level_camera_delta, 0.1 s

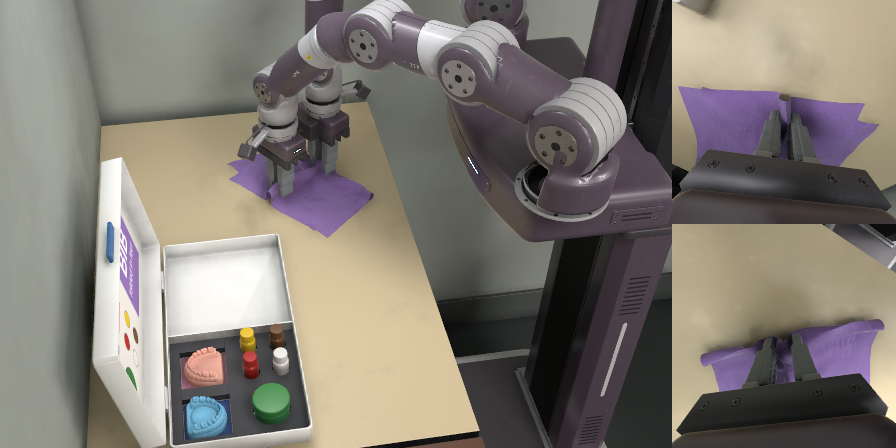R -22 1061 1355, 0 100 -1, 70 0 -71, 25. L -99 1062 1285, 0 100 0, -70 0 72, 16. Base. Camera 1088, 0 67 74, 100 0 0

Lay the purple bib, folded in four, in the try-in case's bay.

R501484500500500500476 L501483498500500500484 B500500500
